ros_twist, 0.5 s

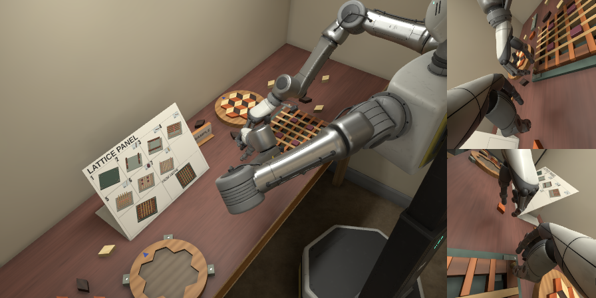R 556 201 867, 9 2 -100, 26 96 5, 26, tips 15 30 135, 26 71 136, 6 72 135, -11 43 71. L 486 334 887, 24 25 -94, -82 58 -5, 21, tips 14 -25 134, 17 -77 136, 7 -47 80, -11 -43 71. Base. Camera -310 999 1966, 57 -41 -71, -60 -80 -2

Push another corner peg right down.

right_twist: {linear: {x: 0.006, y: 0.023, z: -0.020}, angular: {x: 0.00, y: 0.00, z: 0.00}}
right_gripper: {position: 0.027}
right_thumb: {thumb_x: 0.000, thumb_y: 0.000, thumb_z: 0.000}
right_index: {index_x: 0.000, index_y: 0.000, index_z: 0.000}
right_middle: {middle_x: 0.000, middle_y: 0.000, middle_z: 0.000}
right_ring: {ring_x: 0.000, ring_y: 0.000, ring_z: 0.000}
left_twist: {linear: {x: -0.001, y: 0.000, z: 0.000}, angular: {x: 0.00, y: 0.00, z: 0.00}}
left_gripper: {position: 0.021}
left_thumb: {thumb_x: 0.000, thumb_y: 0.000, thumb_z: 0.000}
left_index: {index_x: 0.000, index_y: 0.000, index_z: 0.000}
left_middle: {middle_x: 0.000, middle_y: 0.000, middle_z: 0.000}
left_ring: {ring_x: 0.000, ring_y: 0.000, ring_z: 0.000}
cmd_vel: {linear: {x: 0.000, y: 0.000}, angular: {z: 0.000}}
